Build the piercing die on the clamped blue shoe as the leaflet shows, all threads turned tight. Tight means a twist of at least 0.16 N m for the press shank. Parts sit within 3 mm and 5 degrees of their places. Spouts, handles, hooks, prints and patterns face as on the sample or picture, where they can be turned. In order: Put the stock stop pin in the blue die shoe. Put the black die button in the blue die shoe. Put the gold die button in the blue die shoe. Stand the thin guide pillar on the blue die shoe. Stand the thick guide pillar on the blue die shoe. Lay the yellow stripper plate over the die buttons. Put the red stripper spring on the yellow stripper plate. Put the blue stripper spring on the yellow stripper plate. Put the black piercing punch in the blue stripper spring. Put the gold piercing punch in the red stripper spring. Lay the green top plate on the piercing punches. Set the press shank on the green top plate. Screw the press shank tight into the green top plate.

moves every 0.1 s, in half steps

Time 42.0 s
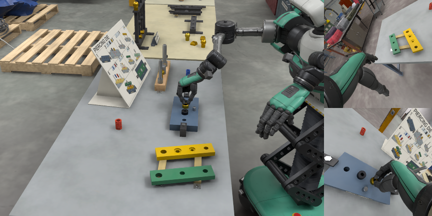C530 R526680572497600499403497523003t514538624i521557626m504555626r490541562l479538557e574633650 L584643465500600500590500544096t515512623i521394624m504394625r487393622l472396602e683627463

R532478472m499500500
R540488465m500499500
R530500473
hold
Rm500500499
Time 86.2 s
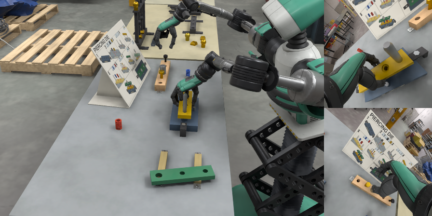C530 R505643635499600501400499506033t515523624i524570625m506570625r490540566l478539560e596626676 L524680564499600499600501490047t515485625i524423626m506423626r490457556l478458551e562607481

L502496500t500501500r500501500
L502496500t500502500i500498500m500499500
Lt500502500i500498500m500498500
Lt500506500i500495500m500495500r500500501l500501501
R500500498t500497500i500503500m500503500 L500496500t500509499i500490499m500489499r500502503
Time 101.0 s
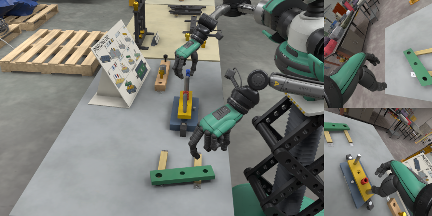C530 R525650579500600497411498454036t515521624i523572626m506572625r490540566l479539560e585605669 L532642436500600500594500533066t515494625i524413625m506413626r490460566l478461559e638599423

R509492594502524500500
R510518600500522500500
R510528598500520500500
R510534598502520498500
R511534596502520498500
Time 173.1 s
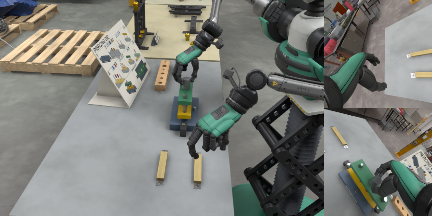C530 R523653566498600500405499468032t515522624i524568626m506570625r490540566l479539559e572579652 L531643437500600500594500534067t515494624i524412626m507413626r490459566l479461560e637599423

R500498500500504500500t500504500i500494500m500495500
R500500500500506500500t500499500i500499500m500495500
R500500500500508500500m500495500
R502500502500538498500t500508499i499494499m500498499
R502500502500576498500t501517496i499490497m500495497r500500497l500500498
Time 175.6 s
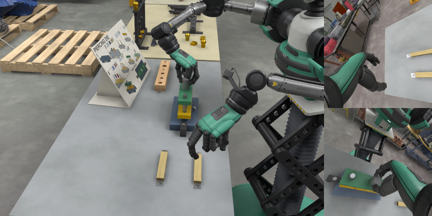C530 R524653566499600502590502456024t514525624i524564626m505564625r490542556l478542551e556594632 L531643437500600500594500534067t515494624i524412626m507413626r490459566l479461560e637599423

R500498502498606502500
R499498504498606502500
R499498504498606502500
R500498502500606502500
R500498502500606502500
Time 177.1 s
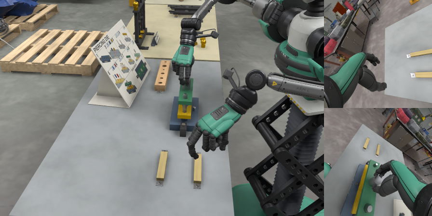C530 R524653566501600500466500406026t514524624i525565626m506565625r490543555l478542551e574587658 L531643437500600500594500534067t515494624i524412626m507413626r490459566l479461560e637599423

R500498500500492502500t500498500i500501500m500502500
R500498500500464502500t500498500i500502500m500502500e490524498
R500498502500430502500t500496500i500505500m500505500r500500501 Le498498500
R500500502500408502500t501492500i500511500m500510500r500499502l500500503
R498498500500400502500t501495500i499509499r500498506l500499504
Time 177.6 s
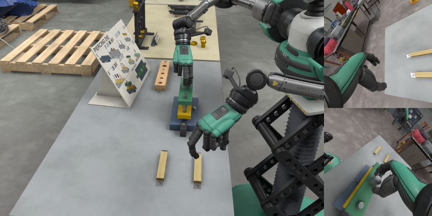C530 R524653566499600500511500401037t514519624i525571626m506571625r490543556l478542551e570592654 L531642437500600500594500534067t515494624i524412626m507413626r490459566l479461560e637599423

R498502500500396500500t501498500i499505499r500499504l501497506
R498500500500396500500m501502500r500499506l500498503
R498500500500396500500m501500500r500499505l500500502
R500500500502396500500l500500502
R500500500504396501500e465492411
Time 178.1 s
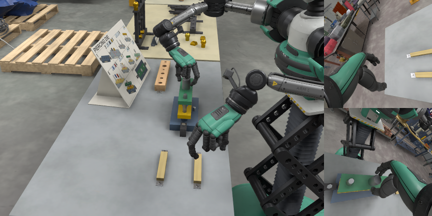C530 R524653566499600499587500451045t515517624i524576625m507576625r490540565l478540557e557596635 L531643437500600500594500534067t515494624i524412626m507413626r490459566l479461560e637599423

R498500502504396503500r500500501
R498498502504396503500l501500501
R498500502502396502500e489472432
R498500502504396503500e498442432
R497498504504396503500l500499501e504434442
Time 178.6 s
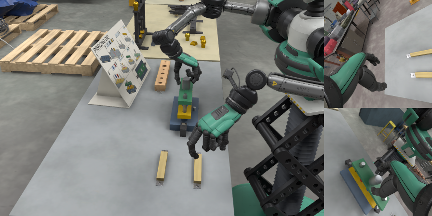C530 R524654566499600498594502534045t515517624i524576625m507576625r490540566l479540559e552590615 L531643437500600500594500534067t515494624i524412626m507413626r490459566l479461560e637599423

R499500504504396501500e508446459
R500500502502396500500
R500500502502396500500
R500500502500398500500e511468515
R500498502500398500500
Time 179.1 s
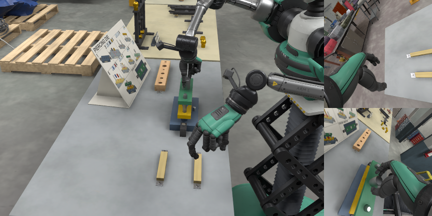C530 R523654566499600499516501599045t515517624i524576625m507576625r490540566l479539560e555579612 L531643437500600500594500534067t515494624i524412626m507413626r490459566l479461560e637599423

R500498500502396500500
R502502500502396500500
R502500500500398500500
R502500500500398500500
R500500502500398500500
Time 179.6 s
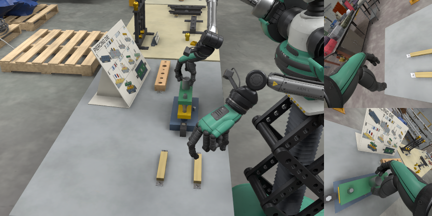C530 R523654566499600499429500570045t515517624i524576625m507576625r490540566l479539560e559573625 L531643437500600500594500534067t515494624i524412626m507413626r490459566l479461560e637599423

R500500502500398500500
R502500500500396500500
R502500498500396500500
R500500498500398500500e545542597
R498498502498424502500
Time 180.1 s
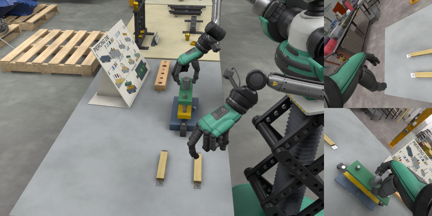C530 R524654566499600500402499482045t515517624i524576625m507576625r490540566l479539560e569577648 L531643437500600500594500534067t515494624i524412626m507413626r490459566l479461560e637599424

R497498504498464502500
hold
hold
hold
hold
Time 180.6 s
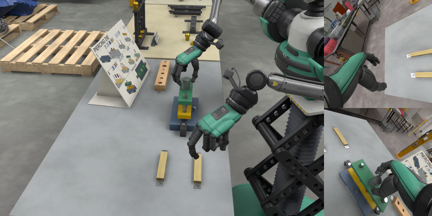C530 R523653566498600499406498466045t515517624i524576625m507576625r490540566l479539560e572580653 L531643437500600500594500534067t515494624i524412626m507413626r490459566l479461560e637599423

Rt500504500i500497500m500496500
R500500500500502500500t500505500i500495500m500495500
Rt500505500m500495500
R500500500500504500500t500505500i500496500m500495500
Rt500504500i500496500m500495500
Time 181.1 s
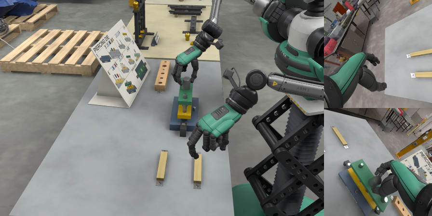C530 R523654566498600499405498468034t515522625i524571625m507571625r490540566l479539560e572580653 L531643437500600500594500534067t515494624i524412626m507413626r490459566l479461560e637599423

R500500500500502500500t500504500i500496500m500495500
R500500500500504500500t500499500i500496500m500495500
R500500500500506500500i500496500m500495500
R500500500500516498500i500496501m500494500
R500500500500550498500i500495500m500500499
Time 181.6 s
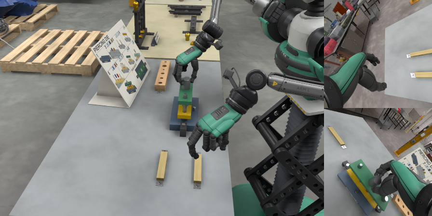C530 R523654566499600499403498475029t515522625i524566626m507564626r490540566l479539560e571579651 L531643437500600500594500534067t515494624i524412626m507413626r490459566l479461560e637599423

R502500500500584500500t501508499i499498499m499497498
R500500500500600500500t501518496i499495498m499493497r500500498l500501498
R500498500500604500500t502525493i498491497m499488496r500500497l501500497
R498498500500606500500t503525492i498489496m500488495l501501497
R498498500500604500500t503525492i498488496m500487494r500500497l501501498
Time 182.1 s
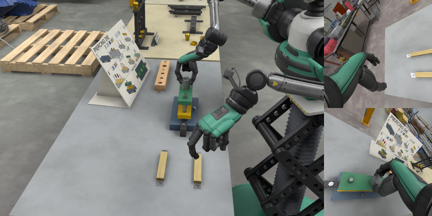C530 R523654566499600498418500557024t514525624i523564625m506563625r490540563l479539557e560578632 L531643437500600500594500534067t515494624i524412626m507413626r490459566l479461560e637599423

R498498500500604500500m500487495r500500497l500500498
R498496500500604500500l500500498
R498496500500604500500r500500497l500500498
R498496500500604502500
R496496499500604502500r500501497l500501498
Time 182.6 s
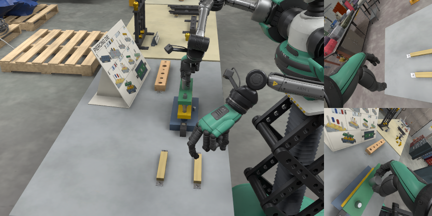C530 R524654566498600499499501600024t513525624i523564625m506564626r490540559l479540554e554584616 L531643437500600500594500534067t515494624i524412626m507413626r490459566l479461560e637599423

R496496499498604500500
R498496500498604500500
R498496500498606502500t505525492m499486494r499501499l500501498
R498496500498606502500
R498496500498604500500
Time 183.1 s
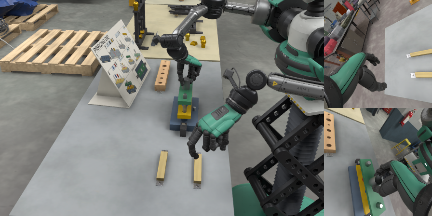C530 R524654566498600500581501559024t514525624i523564625m506564625r490542557l478542551e552592615 L531643437500600500594500534067t515494624i524412626m507413626r490459566l479461560e637599423

R496496501498604500500r500501499
R498496502498606502500
R498496502498606502500
R500496502498606500500
R500496502498606500500
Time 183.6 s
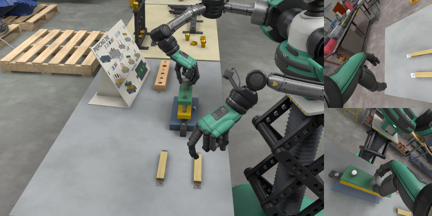C530 R524654566499600501595501468024t514525624i523564625m506563625r490542556l478542551e555595629 L531643437500600500594500534067t515494624i524412626m507413626r490459566l479461560e637599423

R500496502500604500500
R500496502500604502500
R500496502498606502500
R501496504498606502500
R501496504498606502500
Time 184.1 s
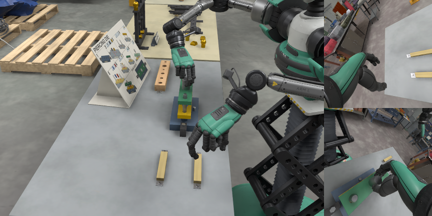C530 R524654566501600501529501404024t514525624i523564625m506564625r490542556l478542551e566594650 L531643437500600500594500534067t515494624i524412626m507413626r490459566l479461560e637599423

R500496502498606502500
R500496502498594502500
R502494500498556502500
R502494500498520500500
R502494500498504500500
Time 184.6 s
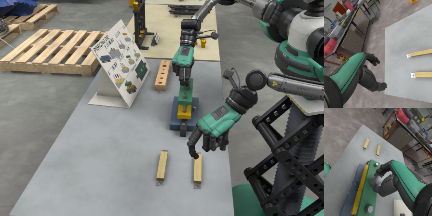C530 R524654566501600499466500406024t514525624i523564625m506564625r490542556l478542551e574589658 L531643437500600500594500534067t515494624i524412626m507413626r490459566l479461560e637599423

hold
R502494500500500502500
hold
hold
R502494500500498502500t502517496i499492498m500490497
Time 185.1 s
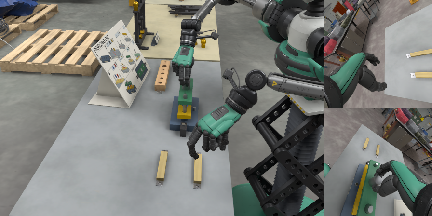C530 R524654566501600499466499406024t514525624i523564625m506564625r490542556l478542551e574589658 L531643437500600500594500534067t515494624i524412626m507413626r490459566l479461560e637599423

R502494500502496502500t501505499i500498499m500497499
R502496500502494502500t500499500i500501500m500501500
R502496500500488502500t500499500i500501500
R502496500500458502500t500498500i500502500m500502500e487526493 Le500500502
R500498502502426502500t500498500i500502500m500502500
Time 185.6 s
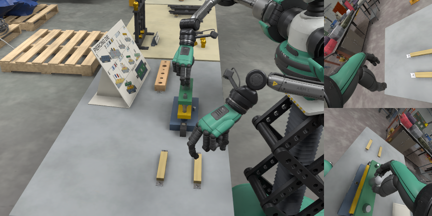C530 R524654566499600500480500402029t515523624i524567625m506566626r490542556l478542551e573591658 L531643437500600500594500534067t515494624i524412626m507413626r490459566l479461560e637599423

R498500500500406500500t500495500i500506500m500508499r500499502l500499501
R498500500500398500500t500494500i500509500m500512499r500499504l500498504
R498500500500396500500m500509499l500499503
R500498500500396500500t500498500m500504500r500499506l501499505
R500498500502396500500m500499500r500499505
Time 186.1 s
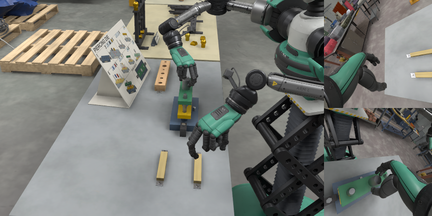C530 R524654566499600499565500424045t515517624i524576625m506577625r490541561l478540555e561597643 L531643437500600500594500534067t515494624i524412626m507413626r490459566l479461560e637599423

R498500500502396502500r500499505l500500503e457494410
R498500502502396502500r500500502l500500502
R498500502502396500500r500500502l500500502
R500500502504396501500l501499502e481486423
R500500502504396503500e490462431
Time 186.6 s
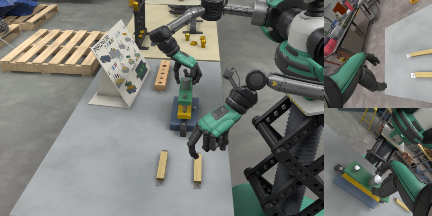C530 R524654566500600499600500510045t515517624i524576625m506576625r490540566l478539559e553596621 L531643437500600500594500534067t515494624i524412626m507413626r490459566l479461560e637599423

R498498502504396503500e499438434
R497500504504396503500e505432444
R497500504502396502500
R499500504502396500500e509464487
R500500502502396500500
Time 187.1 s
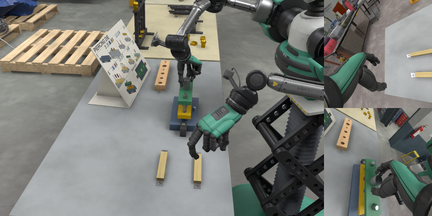C530 R524654566499600499549501587045t515517624i524576625m506576625r490540566l479539560e554582610 L531643437500600500594500534067t515494624i524412626m507413626r490459566l479461560e637599423

R500498502502396500500
R500500500500396500500
R500500500500398500500e516468534
R502500500500398500500
R502498500502396498500e518486563
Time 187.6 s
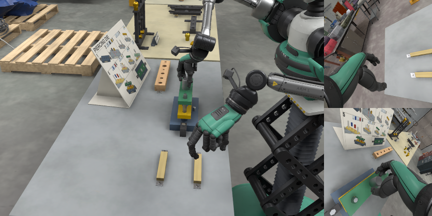C530 R523654566499600499457500590045t515517624i524576625m506576625r490540566l479539560e557575618 L531643437500600500594500534067t515494624i524412626m507413626r490459566l479461560e637599423

R502498500502396500500
R502500500500398500500
R502500500500398500500
R500500500500398500500
R500500500498398498500
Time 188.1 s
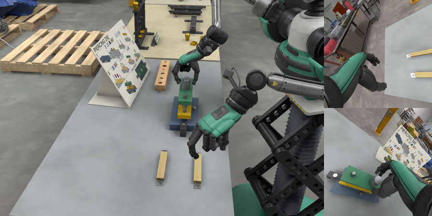C530 R524654566499600500401499516045t515517624i524576625m506576625r490540566l479539560e565575640 L531643437500600500594500534067t515494624i524412626m507413626r490459566l479461560e637599424

R500500500498400500500e548538594
R500498502498430502500
hold
R498500502500496500500
hold
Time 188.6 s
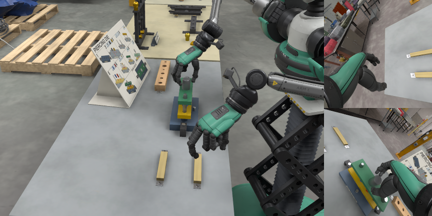C530 R524654566498600500406498467045t515517624i524576625m506576625r490540566l479539560e572580653 L531643437500600500594500534067t515494624i524412626m507413626r490459566l479461560e637599423

Rt500502500i500498500m501499500
Rt500505500i500495500m501495500
R500500502500502498500m500495500
R500500500500504498500t500505500i500495500m500495500
Rt500504500i500495500m500495500
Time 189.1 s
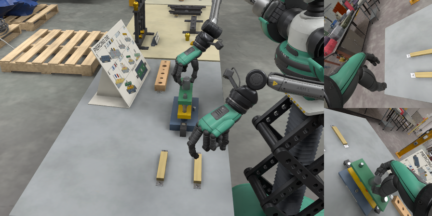C530 R523654566499600500405499468035t515522624i524571625m506571625r490540566l479539560e571580652 L531643437500600500594500534067t515494624i524412626m507413626r490459566l479461560e637599423

R500498498500502500500t500504500i500495500m500495500
R500498500500502500500t500504500i500495500m500495500
R500500500500504500500t501500500i500495500m500495500
R500500500500510500500t501501500i500499500m500499500
R500500500500540500500t501510498i499497499m500497499r500500499l500500499
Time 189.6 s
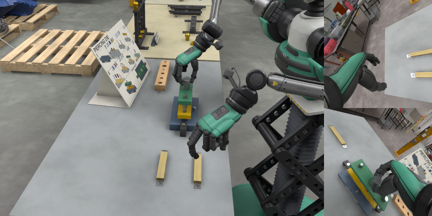C530 R523654566499600500404499472028t515523625i524566626m507566626r490540566l479539560e571580651 L531643437500600500594500534067t515494624i524412626m507413626r490459566l479461560e637599423

R500500502500576500500t502520495i499493498m499493497r500500497l500500498
R500500500500596502500t503526492i498488496m499489495l501500497
R498500500500600502500r500500497
R498498502500602500500t503525492i498487496m500489496r500500497l501501497
R498498502500602500500r500500497
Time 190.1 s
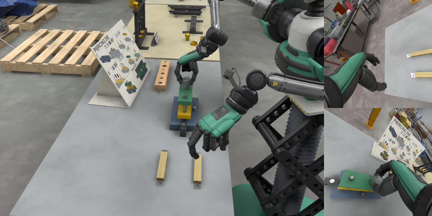C530 R524654566499600499414500551024t514526624i524565625m506565625r490540562l479539556e560578633 L531643437500600500594500534067t515494624i524412626m507413626r490459566l479461560e637599423

R498498500500602500500r500500497l500500498
R496498499500602500500r500500497l500500498
R496498499500602500500
R498498500500602500500t505525492r500501497l500501498
R500496500500602500500
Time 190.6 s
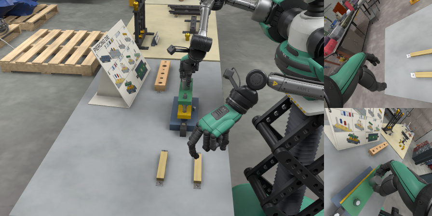C530 R524654566498600499489501599024t513526624i524565625m506565625r490540558l479540553e554584617 L531643437500600500594500534067t515494624i524412626m507413626r490459566l479461560e637599423

R498496500500602502500
R498496500498602502500r499501499l500501499
R498496502498602502500
R498496502498602500500
R500496500498604500500t505525492r500501499
